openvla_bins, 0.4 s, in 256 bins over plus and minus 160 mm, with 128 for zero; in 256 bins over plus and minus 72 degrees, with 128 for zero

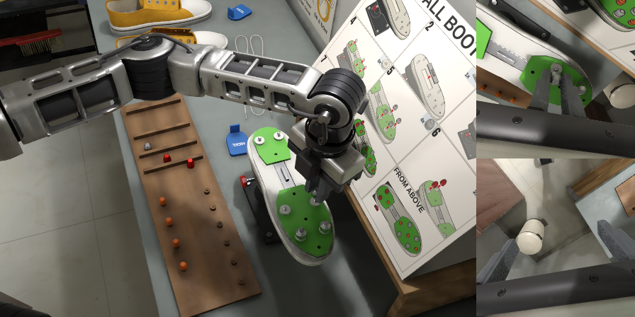R -147 245 464, 0 61 79, 9 -79 61, 110. L 127 50 814, 0 61 79, 61 62 -49, 16. Base. Camera 873, 0 -61 -79

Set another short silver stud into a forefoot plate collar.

128 128 128 128 128 128 255 129 132 134 128 128 128 0 128 128 128
